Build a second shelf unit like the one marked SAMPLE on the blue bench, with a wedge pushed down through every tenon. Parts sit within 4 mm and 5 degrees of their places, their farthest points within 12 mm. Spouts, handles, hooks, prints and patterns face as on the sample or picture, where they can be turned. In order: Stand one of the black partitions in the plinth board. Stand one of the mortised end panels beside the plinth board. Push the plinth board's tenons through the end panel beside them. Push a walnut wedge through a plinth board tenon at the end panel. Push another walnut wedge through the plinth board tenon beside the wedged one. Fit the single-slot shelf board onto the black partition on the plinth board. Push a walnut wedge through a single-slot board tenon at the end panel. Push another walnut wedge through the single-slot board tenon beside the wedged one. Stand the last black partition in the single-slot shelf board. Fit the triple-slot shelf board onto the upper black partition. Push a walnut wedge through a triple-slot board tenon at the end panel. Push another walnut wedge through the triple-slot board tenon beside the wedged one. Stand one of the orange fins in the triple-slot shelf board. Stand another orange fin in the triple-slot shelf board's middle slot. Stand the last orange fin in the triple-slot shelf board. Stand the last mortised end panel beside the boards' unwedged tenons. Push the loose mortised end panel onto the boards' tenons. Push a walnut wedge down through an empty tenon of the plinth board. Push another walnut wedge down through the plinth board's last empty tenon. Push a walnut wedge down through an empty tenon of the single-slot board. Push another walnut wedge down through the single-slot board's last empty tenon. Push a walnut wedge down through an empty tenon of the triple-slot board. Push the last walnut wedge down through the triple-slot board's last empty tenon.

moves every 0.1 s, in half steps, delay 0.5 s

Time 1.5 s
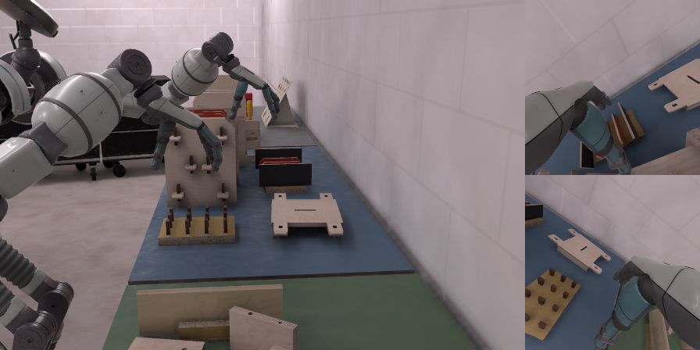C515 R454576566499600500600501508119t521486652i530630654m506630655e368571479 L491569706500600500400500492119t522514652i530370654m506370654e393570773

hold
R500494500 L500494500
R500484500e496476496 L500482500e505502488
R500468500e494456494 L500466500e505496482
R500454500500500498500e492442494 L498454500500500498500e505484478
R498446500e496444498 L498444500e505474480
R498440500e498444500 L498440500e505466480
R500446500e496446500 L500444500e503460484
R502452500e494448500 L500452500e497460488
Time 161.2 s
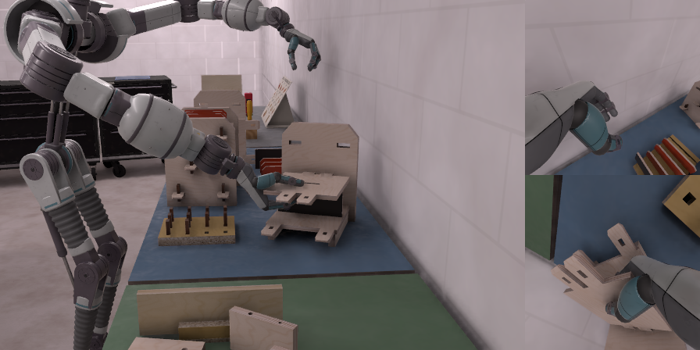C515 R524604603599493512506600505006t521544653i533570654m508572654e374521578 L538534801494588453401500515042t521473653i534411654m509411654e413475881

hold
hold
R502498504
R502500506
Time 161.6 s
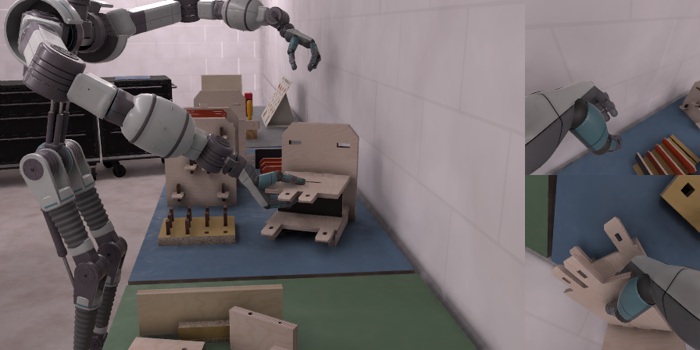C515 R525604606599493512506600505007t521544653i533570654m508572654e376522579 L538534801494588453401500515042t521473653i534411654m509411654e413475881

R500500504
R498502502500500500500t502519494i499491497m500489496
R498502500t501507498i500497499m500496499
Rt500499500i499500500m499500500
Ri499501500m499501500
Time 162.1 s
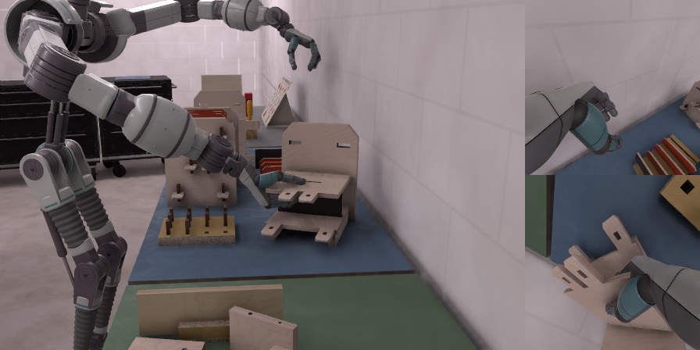C515 R525604607599493512506600505006t521544653i533570654m508571654e376522579 L538534801494588453401500515042t521473653i534411654m509411654e413475881

Rt500499500
Ri500500499m500501499
Rt500497499i500502499m500502499
Rt500494500i501508500m500507500
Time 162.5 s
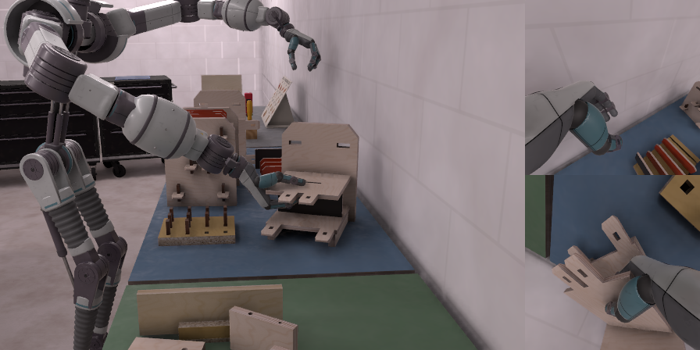C515 R525605607599493512506600505008t522543653i533571655m509572654e376522579 L538534801494588453401500515042t521473653i534411654m509411654e413475881

Rt500494500i501510500m501509500
Ri501506500m501505500
Ri500502500
hold
R498500500
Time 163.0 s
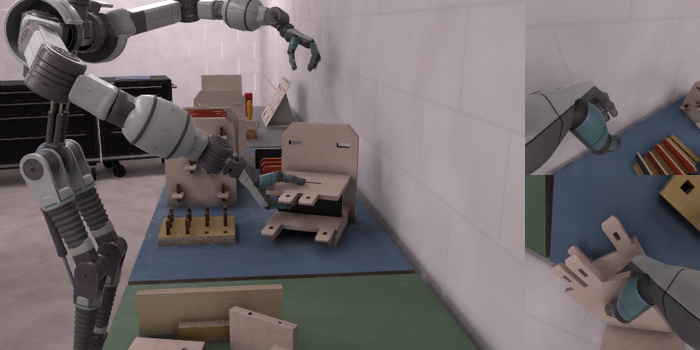C515 R525605607599493512506600505012t521541653i533573654m508575654e376523579 L538534801494588453401500515042t521473653i534411654m509411654e413475881

R484498503
R468498504
R446498495
R433500485
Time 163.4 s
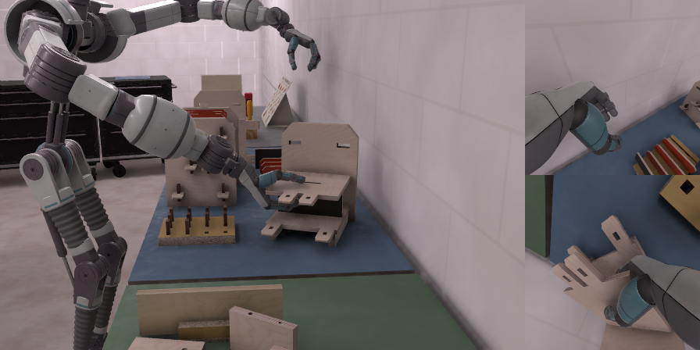C515 R525605607599493512506600505026t521536653i533582654m509582654e376523579 L538534801494588453401500515042t521473653i534411654m509411654e413475881

R421500474
R417498474
R415498474
R419498476502500500500
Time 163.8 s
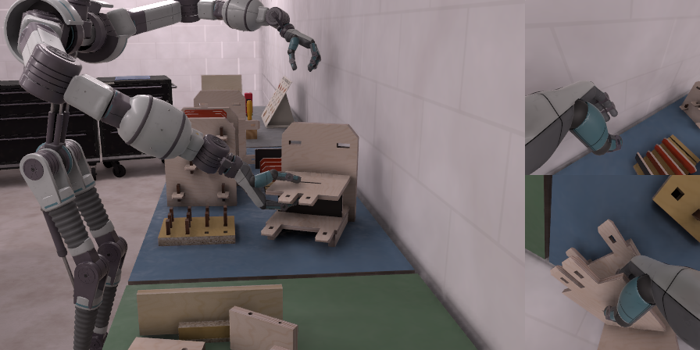C515 R521605608599493512506600505026t521536653i533582654m509582654e374523578 L538535802493588453401500515042t521473653i534411654m509411654e413475881

R433490483510506499500
R450480489516514497500
R470476496520516497500
R482478499518516497500
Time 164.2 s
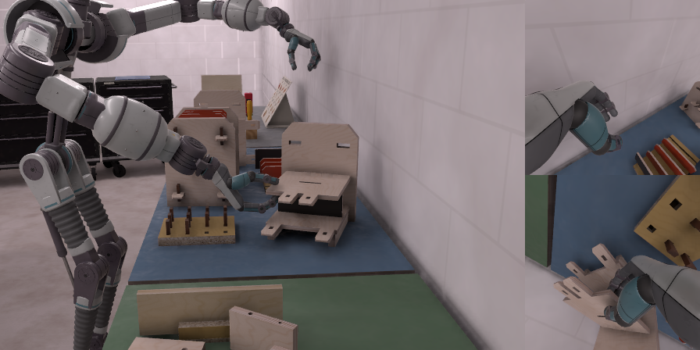C515 R504605603599493511506600505026t521535653i533582654m509582654e360522572 L538534801494588453401500515042t521473653i534411654m509411654e413475881

R492486502514512497500
R494492502510506499500
R498494500
hold
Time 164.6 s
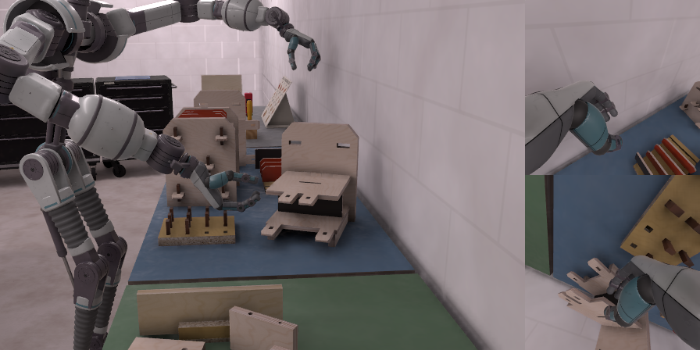C515 R492602600600492505507599512026t521535653i533582654m509582654e346521569 L538534801494588453401501515042t521473653i534411654m509411654e413475881

hold
R500502500500502500500
hold
hold
